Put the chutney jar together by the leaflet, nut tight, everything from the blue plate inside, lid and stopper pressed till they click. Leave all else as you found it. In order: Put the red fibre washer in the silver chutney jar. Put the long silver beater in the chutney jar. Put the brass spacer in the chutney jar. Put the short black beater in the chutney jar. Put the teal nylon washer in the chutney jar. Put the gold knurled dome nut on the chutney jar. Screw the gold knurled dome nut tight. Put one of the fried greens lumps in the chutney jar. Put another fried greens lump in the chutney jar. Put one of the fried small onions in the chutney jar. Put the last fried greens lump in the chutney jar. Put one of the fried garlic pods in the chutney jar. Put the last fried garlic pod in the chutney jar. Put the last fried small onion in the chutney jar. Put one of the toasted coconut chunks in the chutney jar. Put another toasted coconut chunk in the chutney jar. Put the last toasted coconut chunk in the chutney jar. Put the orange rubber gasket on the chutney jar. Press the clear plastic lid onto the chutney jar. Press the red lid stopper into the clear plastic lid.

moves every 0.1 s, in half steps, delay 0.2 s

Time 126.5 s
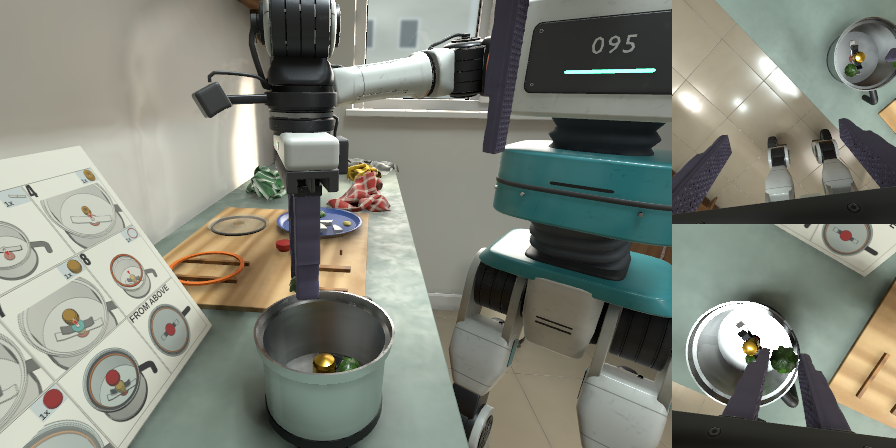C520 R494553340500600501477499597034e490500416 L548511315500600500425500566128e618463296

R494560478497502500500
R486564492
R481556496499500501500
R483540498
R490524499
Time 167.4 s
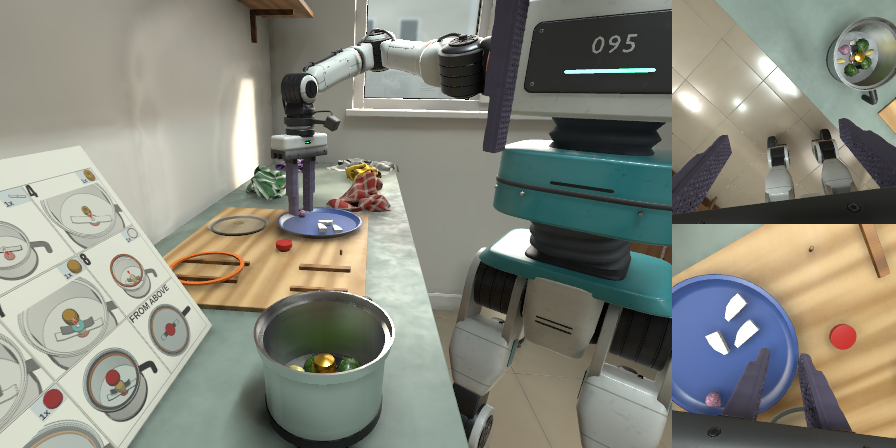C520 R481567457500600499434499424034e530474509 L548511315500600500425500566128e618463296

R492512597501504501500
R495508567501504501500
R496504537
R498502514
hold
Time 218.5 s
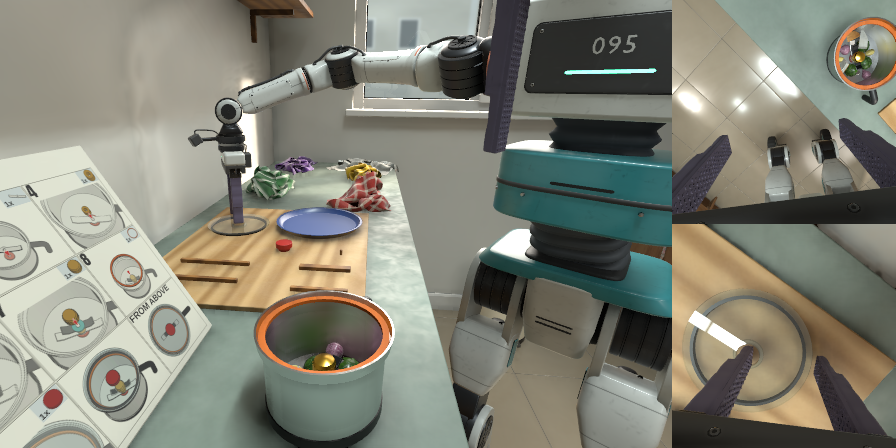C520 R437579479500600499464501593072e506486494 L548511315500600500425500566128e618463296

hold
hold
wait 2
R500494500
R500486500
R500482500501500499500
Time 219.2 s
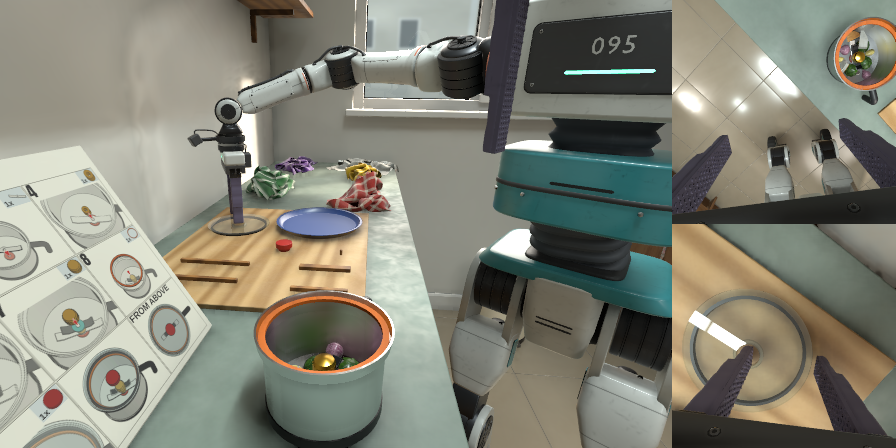C520 R437579479500600500464500593073e506486494 L548511315500600500425500566128e618463296

R500484500
R500490500
hold
hold
hold
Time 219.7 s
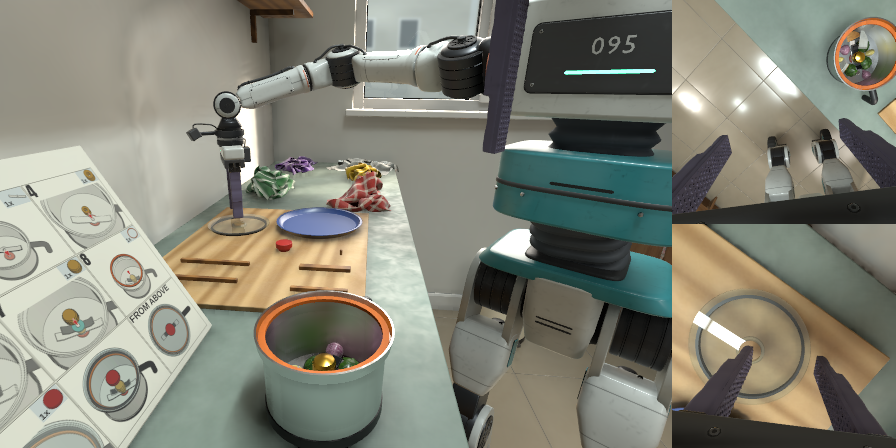C520 R437575480501600500464500593073e507485494 L548511315500600500425500566128e618463296

R499502499
R499506499
R500508500
R500510500
R500510500499500501500
R500510500
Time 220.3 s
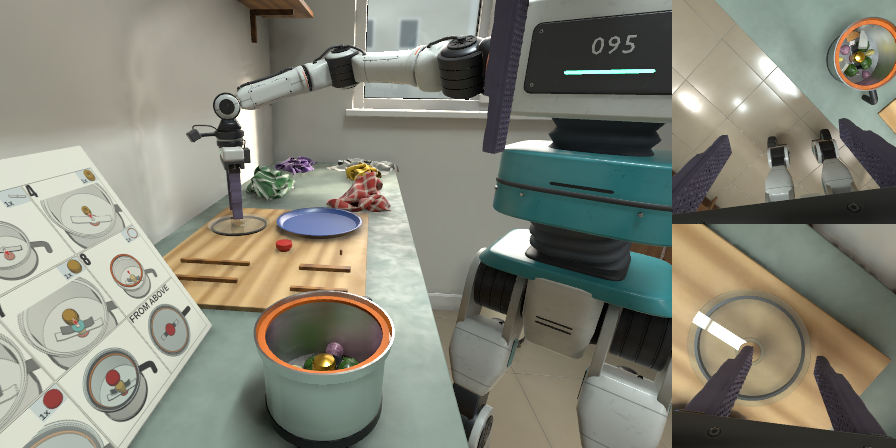C520 R437576479501600500464500593073e506486494 L548511315500600500425500566128e618463296

R499508501
R500508500
R500510500
R500510500
R500510500
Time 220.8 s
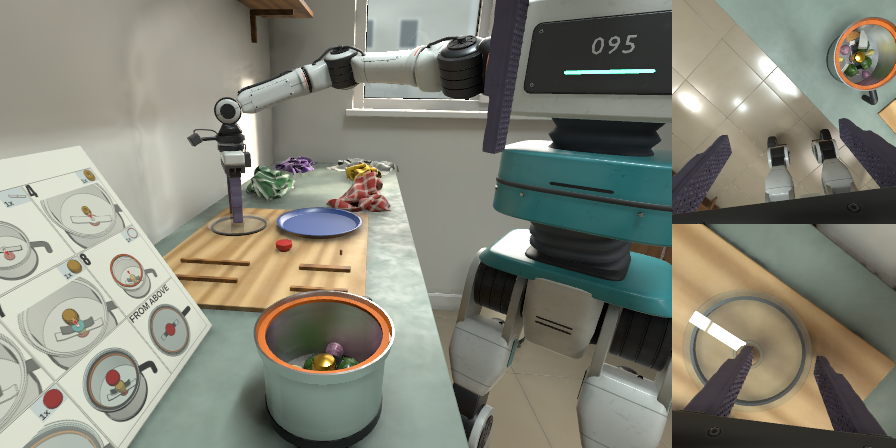C520 R437579479500600500464500593073e506486494 L548511315500600500425500566128e618463296

R500502500
hold
hold
hold
hold
hold
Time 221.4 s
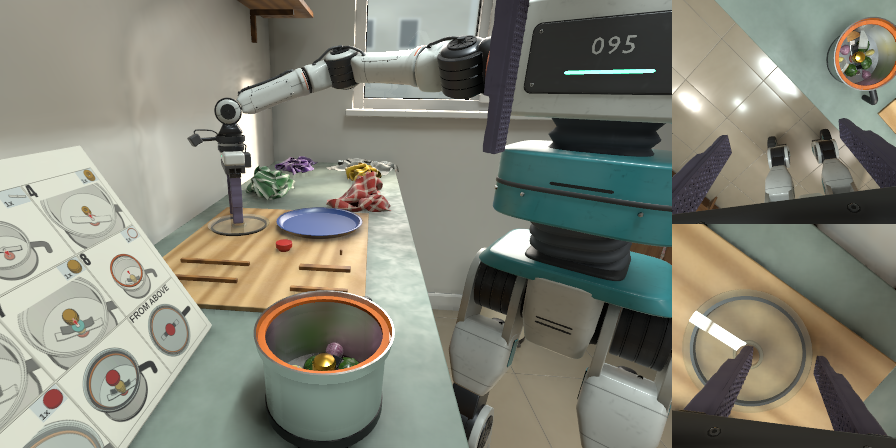C520 R437579479500600499464501593073e506486494 L548511315500600500425500566128e618463296

R500494500
R500486500503500500500
R500482500
R500482500
hold
hold
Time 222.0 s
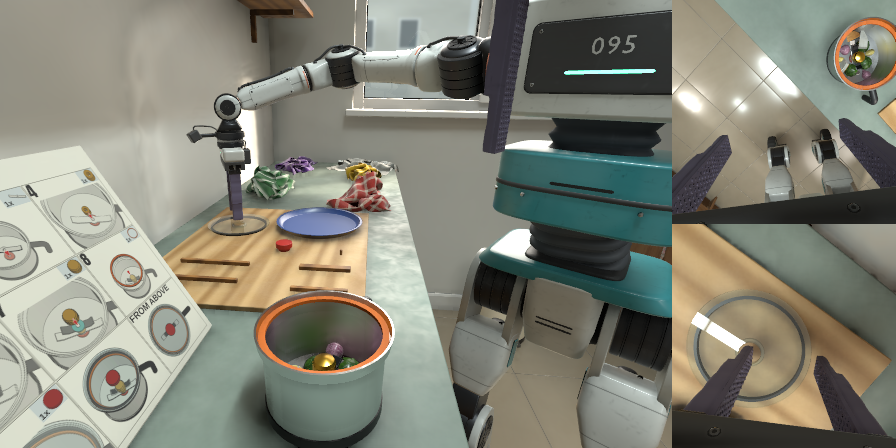C520 R437576479500600501464499593073e507486494 L548511315500600500425500566128e618463296

R500500500
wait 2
R499502501497500506500
R497506500495500512500
R500506500492500517500
R501506499491500519500
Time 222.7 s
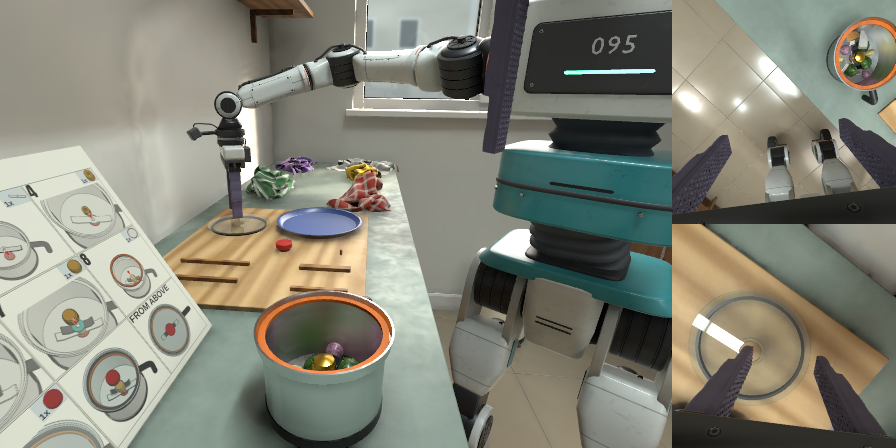C520 R436576479498600500464499593073e508485495 L548511315500600500425500566128e618463296

R500508500492500517500
R499508499494500516500
R500508500496500510500
R501506501
R500506500
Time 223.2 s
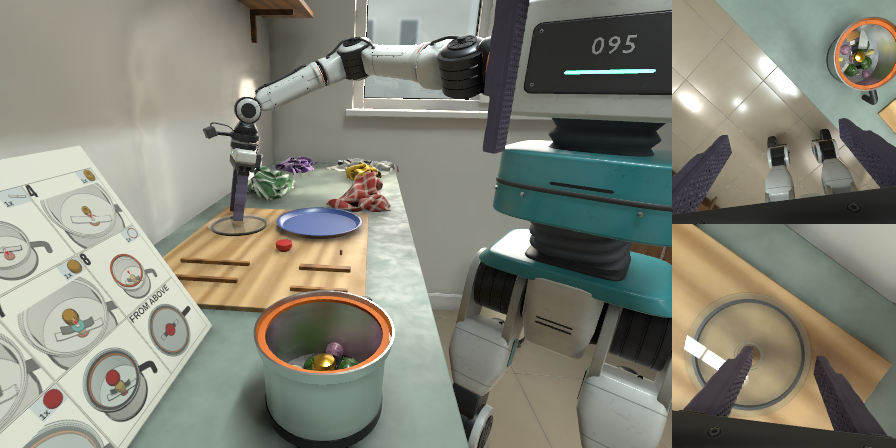C520 R436578479482598493464500593073e514480501 L548511315500600500425500566128e618463296

R500506500
hold
hold
hold
hold
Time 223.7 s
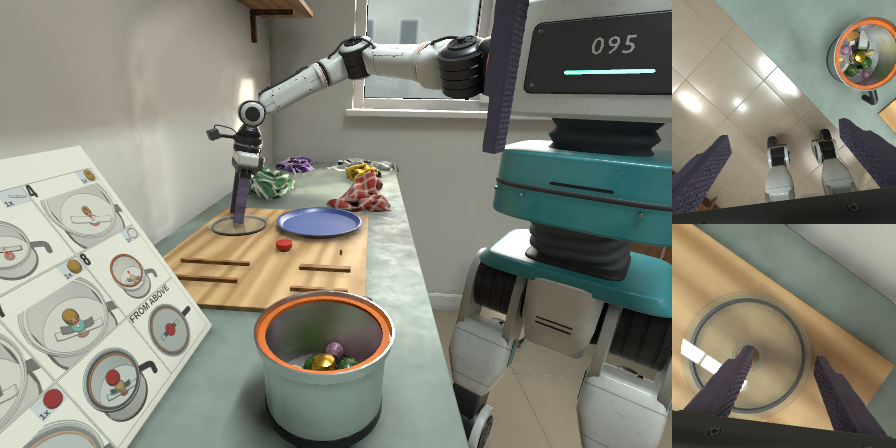C520 R436579479481598493464500593073e515480501 L548511315500600500425500566128e618463296

R503500500
R504500501
R506502503
R504502501501500499500
R503504500503500494500
R500506500504500490500
R500506500504500487500
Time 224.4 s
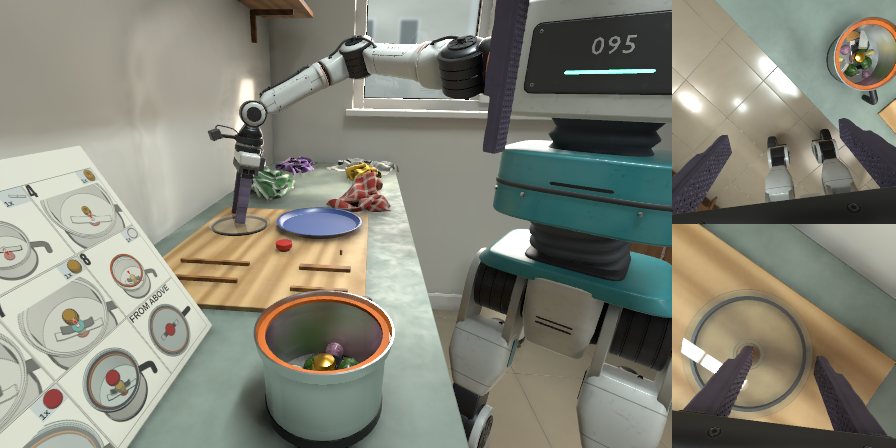C520 R437579480482598493464500593073e515479501 L548511315500600500425500566128e618463296

R499506501505500486500
R500504500505500486500
R499502499507500487500
R499502499507500487500
R500502500504500490500
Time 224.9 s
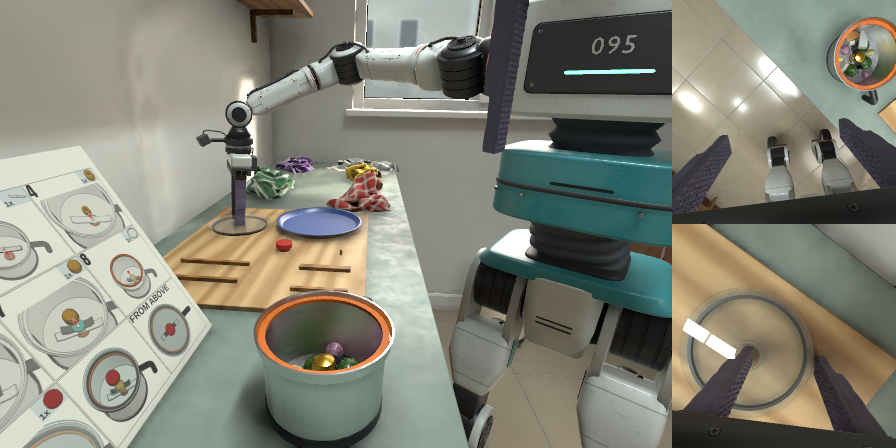C520 R437581480494600497464501593073e510483497 L548511315500600500425500566128e618463296

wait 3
R500500500500500500460
R500500500500500500460
R500500500500500500460
hold
hold
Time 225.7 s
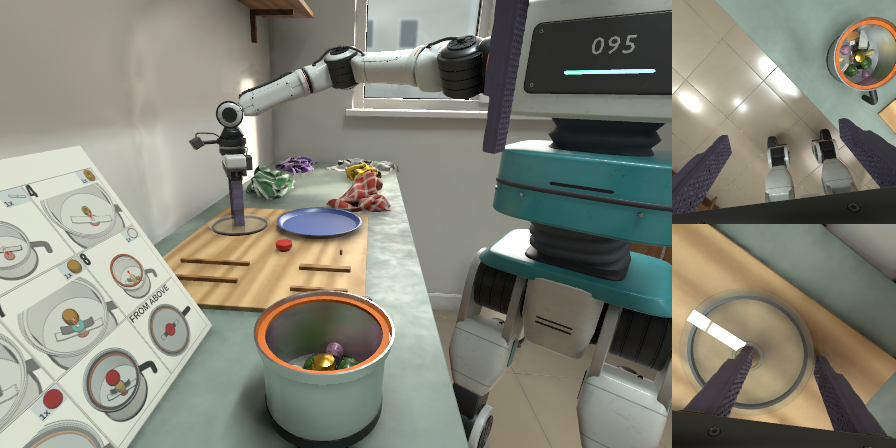C520 R437581479500600500464500593073e506486494 L548511315500600500425500566128e618463296

R500500500500500500490
R500500500500500500490
R500500500500500500490
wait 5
R500492500
R501480499
R505468486
R513460466
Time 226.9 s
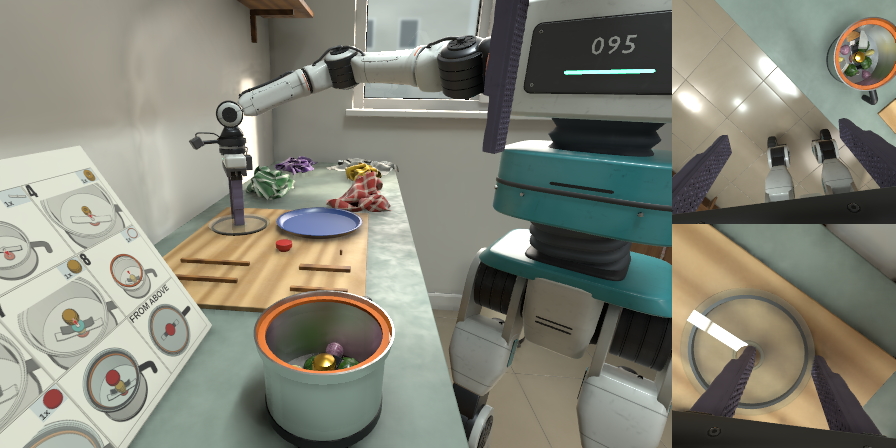C520 R437580480500600500464500593067e506486494 L548511315500600500425500566128e618463296

R526464440
R536470414
R544476396
R548478389
R547478385
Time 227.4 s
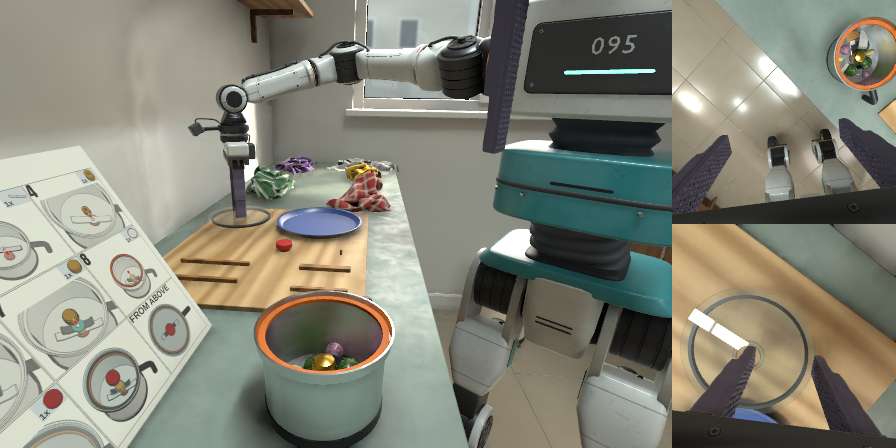C520 R443571467499600500464500593066e509483496 L548511315500600500425500566128e618463296

R547478385
R550480385
R548480386
R548480386
R548480386
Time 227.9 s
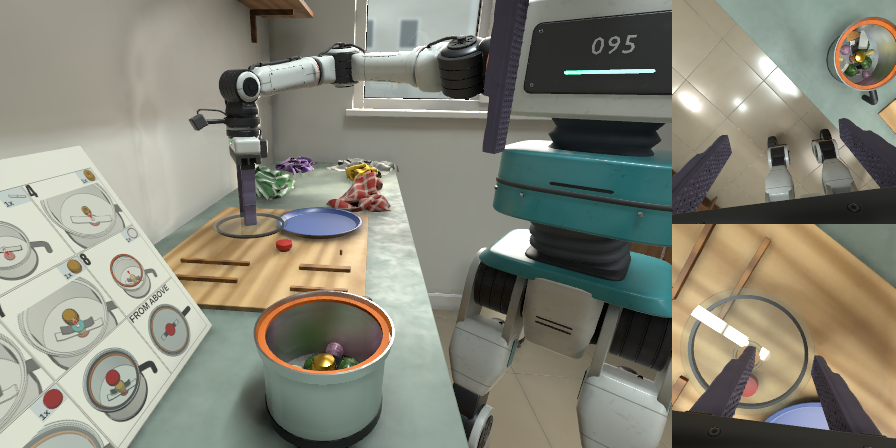C520 R456565435499600500464500593066e505486492 L548511315500600500425500566128e618463296

R548478386
R548478386500500500500e458524425
R548480386
R545478387
R548482386
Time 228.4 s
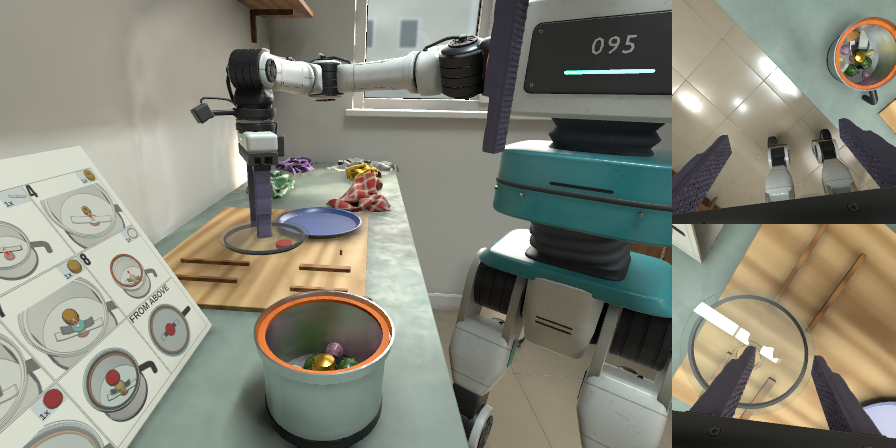C520 R469559404500600500465499594066e493494475 L548511315500600500425500566128e618463296

R548484386
R547490385
R548494384e493504387
R550496385
R547496388
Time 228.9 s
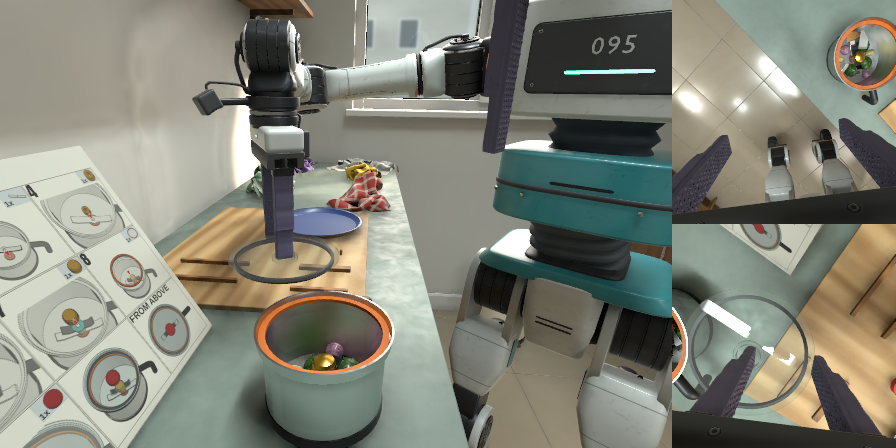C520 R482555372500600501465499594066e486500446 L548511315500600500425500566128e618463296

R542504402
R532510421
R519512450
R509510476
R504508493
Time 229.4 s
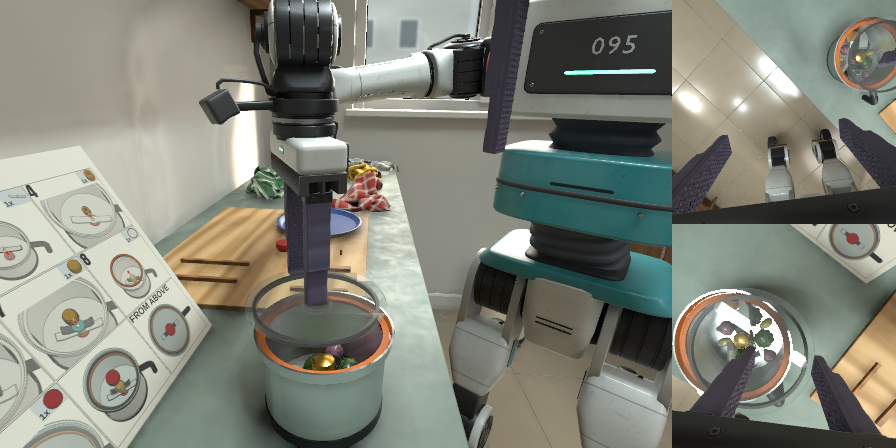C520 R494555344500600501465499594066e489501418 L548511315500600500425500566128e618463296

hold
hold
hold
hold
R501504501
R501506501
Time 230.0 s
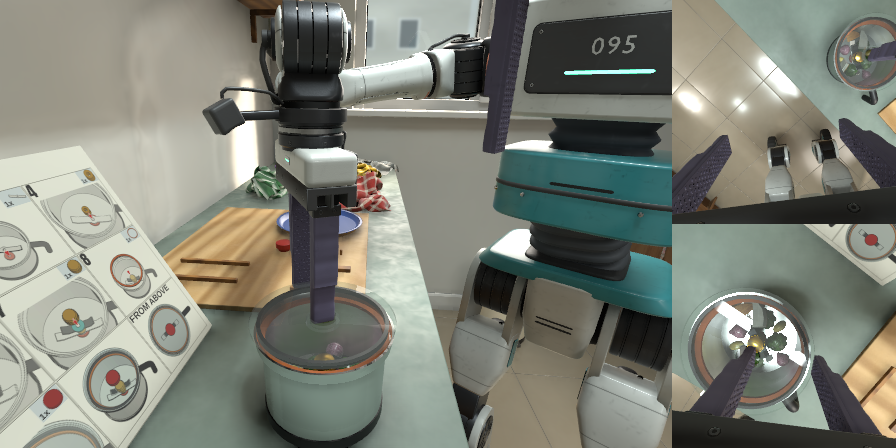C520 R496557341500600500465500593066e490501415 L548511315500600500425500566128e618463296

R501508501
R500510500
R500510500
R499508501
R499512501
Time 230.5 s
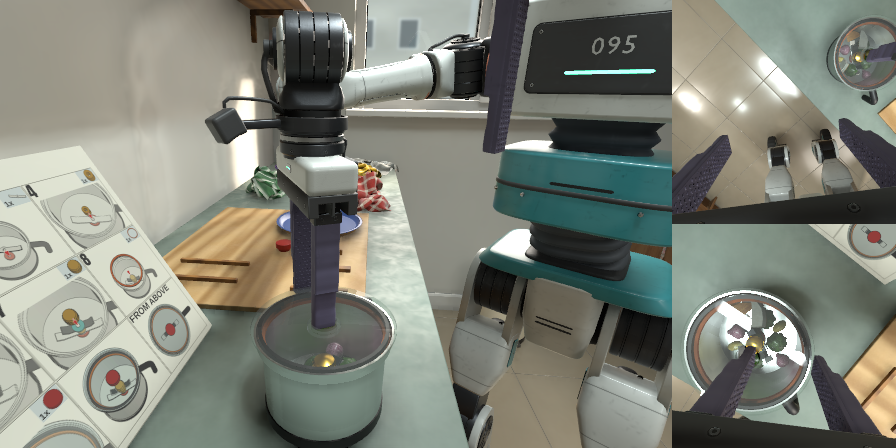C520 R496559341500600500464500593066e490502415 L548511315500600500425500566128e618463296

R499516501
R499520501
R499524501503500500500
R499526501
R499530501
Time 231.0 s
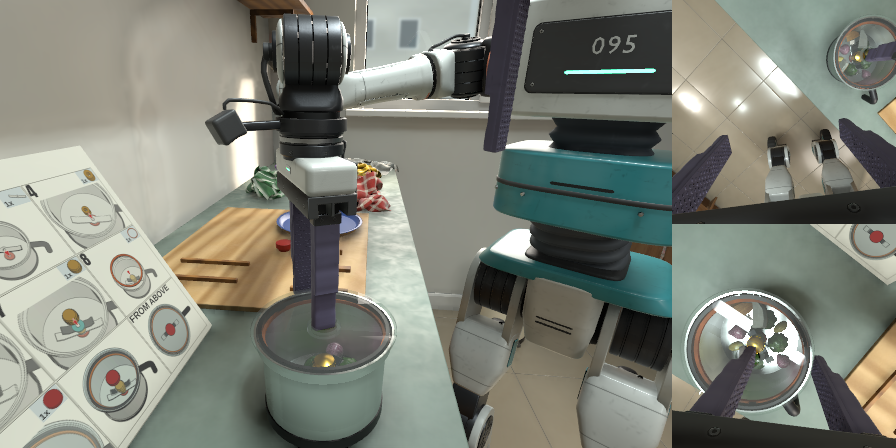C520 R496559341500600499464501593066e490503416 L548511315500600500425500566128e618463296

R497502500
hold
R499502499500500500500
hold
hold
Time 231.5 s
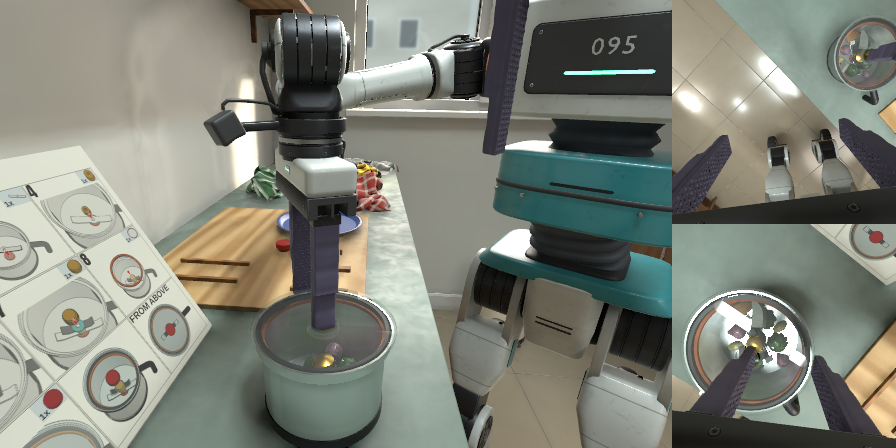C520 R496559341500600500464500593066e490503416 L548512315500600500425500566128e618463296

hold
R500500500500500500500
hold
hold
hold
R499500499500500500510
R500500500500500500505
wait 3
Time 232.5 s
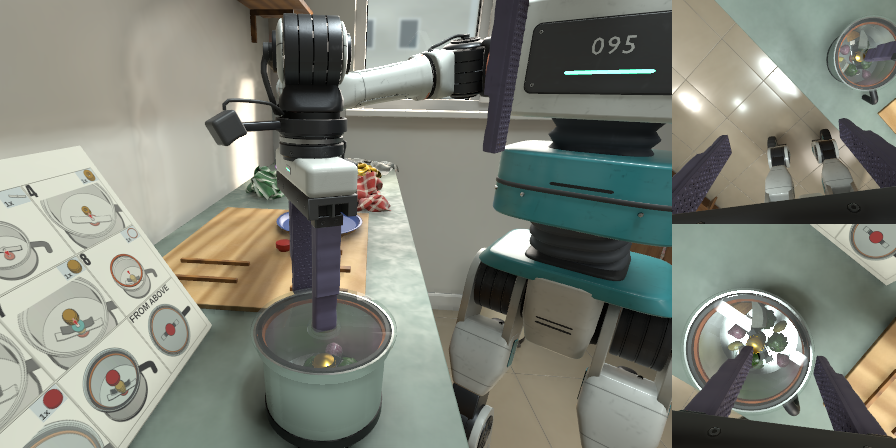C520 R496559341500600499464500593076e490503416 L548511315500600500425500566128e618463296

hold
R499496501
R499486504
R496476516501500499500
R490470543
R483476571501500501477
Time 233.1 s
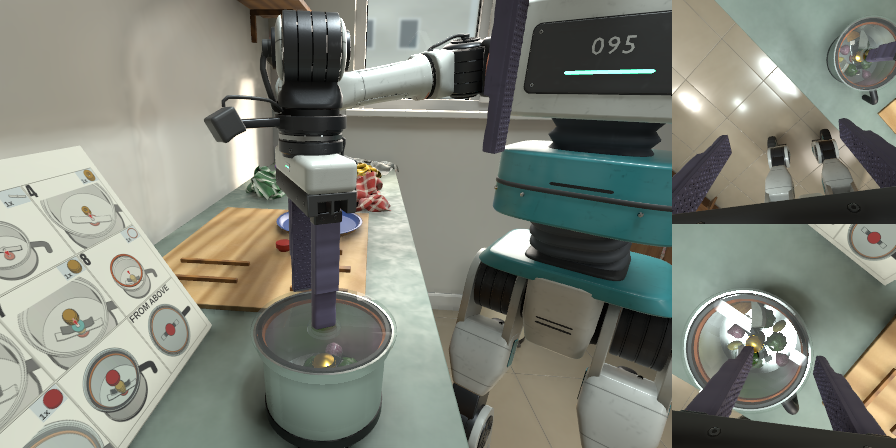C520 R496558342500600500464500593072e490502416 L548511315500600500425500566128e618463296

R478496600
R473514617
R471524623
R472530621
R472532621
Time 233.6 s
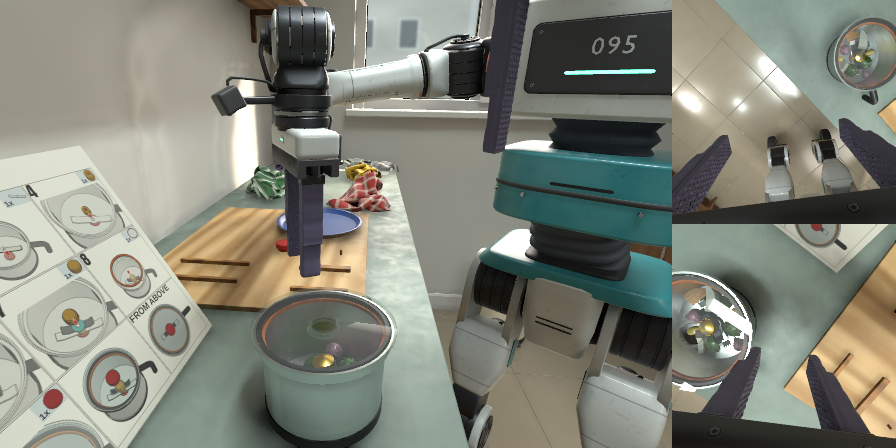C520 R491555363499600500464500593048e486501437 L548511315500600500425500566128e618463296

R472532621501500499500
R472532621
R473532623
R473532623
R472532619
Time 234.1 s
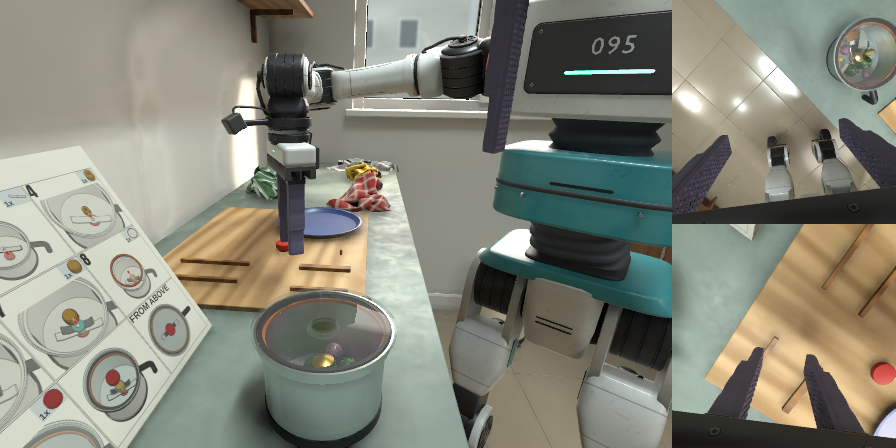C520 R483563397500600500464500593048e492497472 L548511315500600500425500566128e618463296

R474530613
R478526600
R483518571e532474533
R489510541e518490516
R495504517e507498507
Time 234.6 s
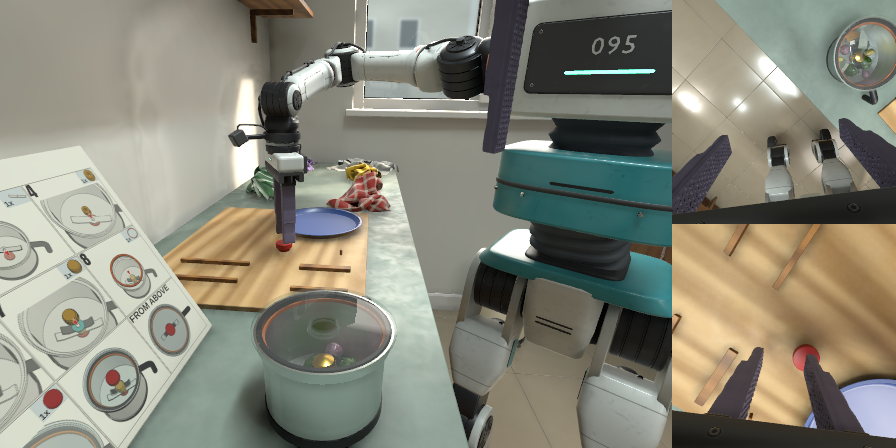C520 R476572428500600500464500593048e507484494 L548511315500600500425500566128e618463296

hold
hold
hold
hold
R499506499
R499512499
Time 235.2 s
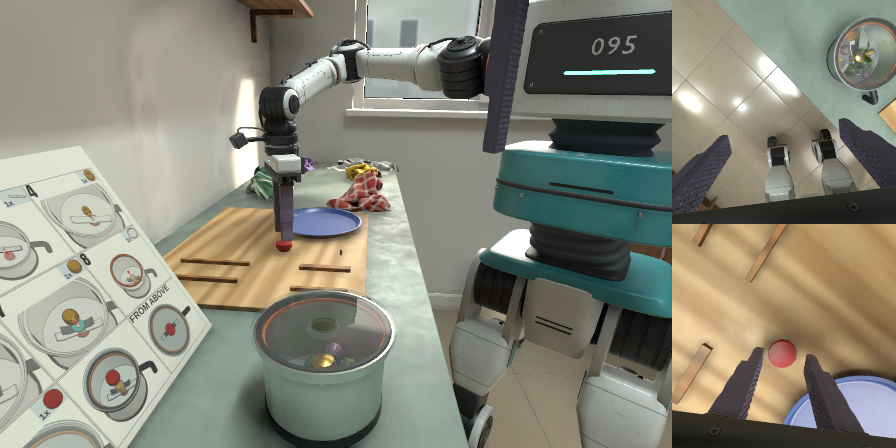C520 R474573434500600501464499593048e509482496 L548511315500600500425500566128e618463296

R499520499
R499524499
R500520500499500499500
R500512500
hold
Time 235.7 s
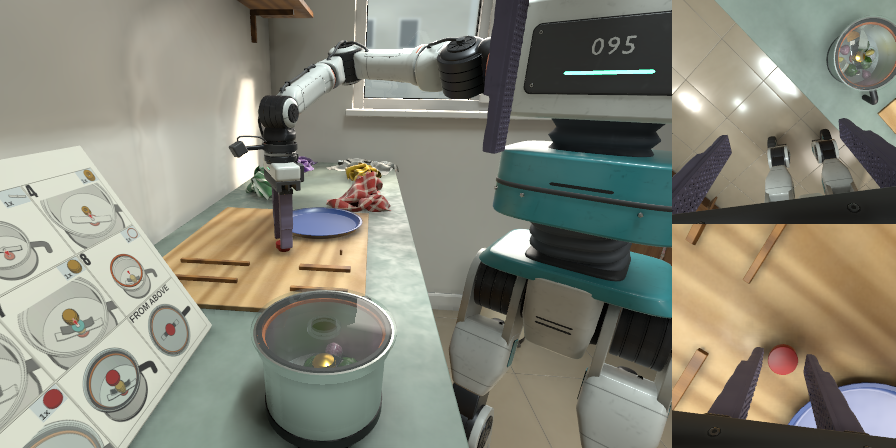C520 R474578434500600500464500593048e508483495 L548511315500600500425500566128e618463296

hold
R501500499500500500460
R500500500500500500460
R500500500500500500460
R500500500500500500460
hold
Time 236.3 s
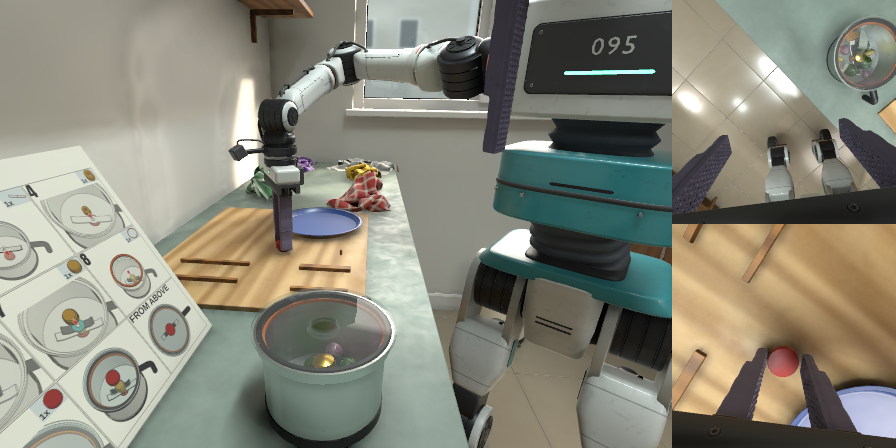C520 R474579434501600500464500593034e508484495 L548511315500600500425500566128e618463296

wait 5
R500490500
R500480497
R504468484
R507460469500500503500
R515460440
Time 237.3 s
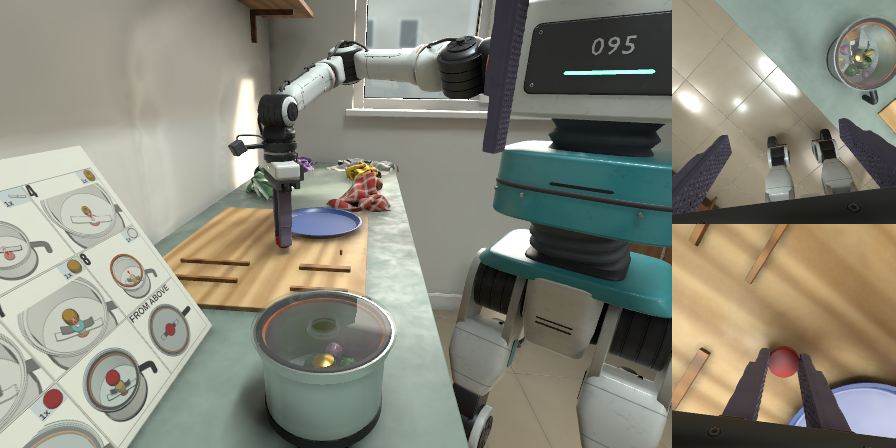C520 R474576433501600500464500593034e508483495 L548511315500600500425500566128e618463296

R521462413
R526466396
R528470387
R528470384
R527468383e451536397
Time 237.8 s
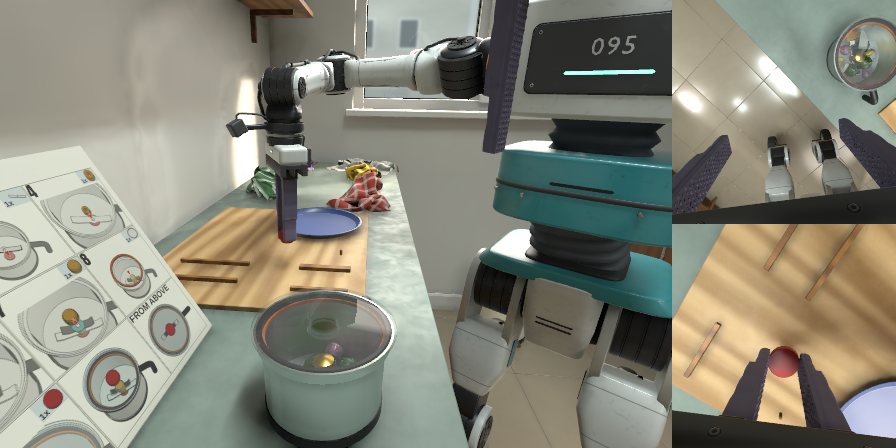C520 R479565411499600500464500593034e500490486 L548511315500600500425500566128e618463296

R527470383
R528470384
R528470384
R528470384
R530474383
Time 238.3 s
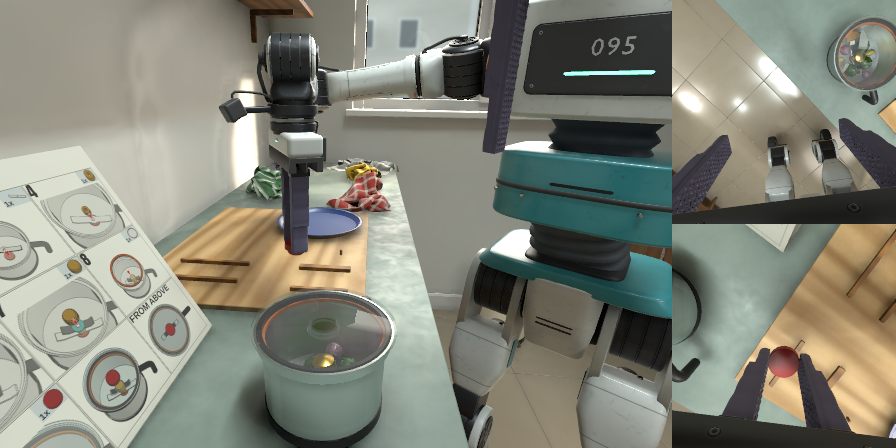C520 R487556379500600500464499593034e487500457 L548511315500600500425500566128e618463296

R530480383
R528486381e517492385
R528494384e524484392
R525502400e528488408
R520510420e527498432
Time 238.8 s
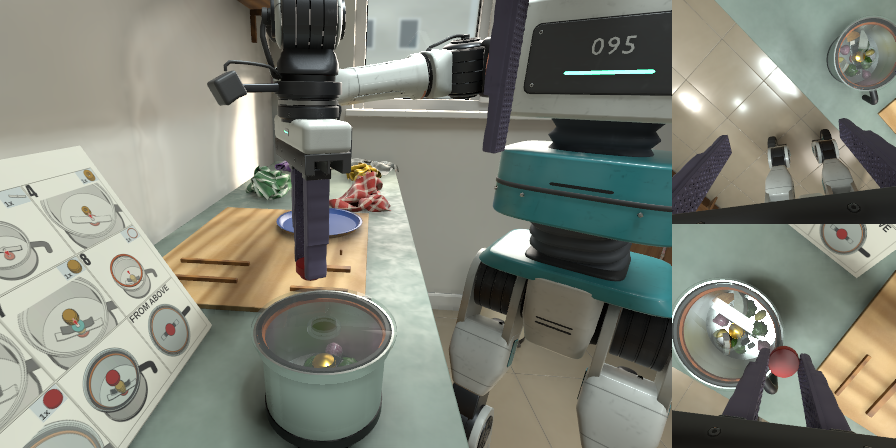C520 R495550347500600501464499593034e488501422 L548511315500600500425500566128e618463296

R511514450e520504458
R502514477
R498508493
hold
hold
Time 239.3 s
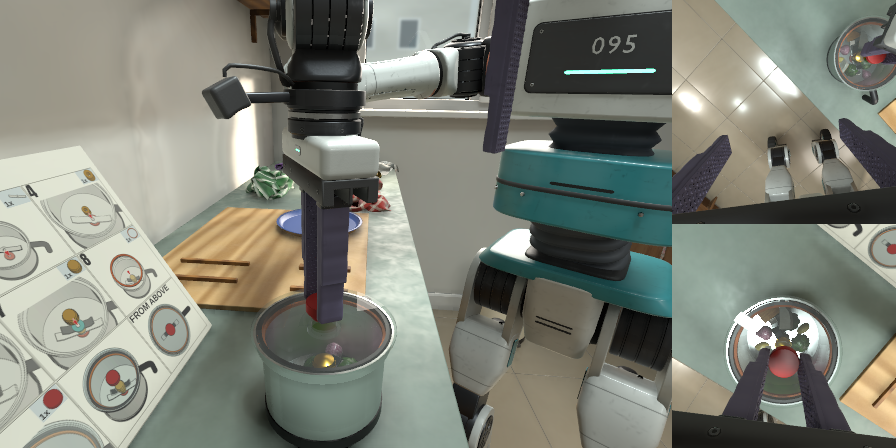C520 R499553332499600500464500593034e494500405 L548511315500600500425500566128e618463296

R501502501
R501504501
R501506501
R501508501
R501510501
R500510500500500497500
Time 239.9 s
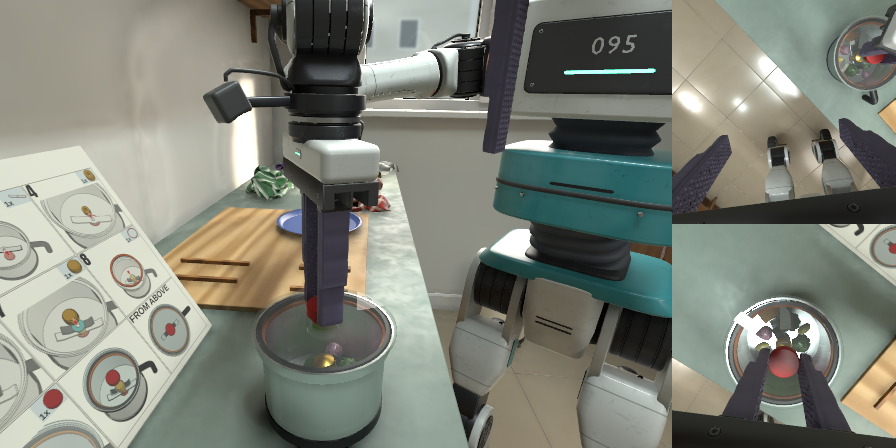C520 R499554332499600500464500593034e494500406 L548511315500600500425500566128e618463296

R500510500
R500510500500500500500
R500510500
R499510501
R499514501
